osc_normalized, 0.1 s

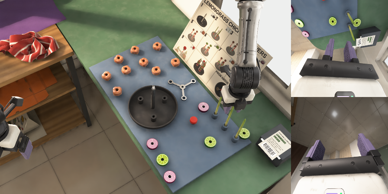R 598 19 396, 0 0 -100, 0 100 0, 94. L 293 656 257, 0 0 -100, -26 97 0, 30. Base. Camera 917 436 1219, -54 -7 -84, -13 99 0

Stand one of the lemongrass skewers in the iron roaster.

[0.000, 0.000, 0.000, 0.000, 0.000, 0.000, -1.00, 0.001, 0.113, -0.069, -0.007, -0.012, 0.029, 0.36, 0.000, 0.000, 0.000]
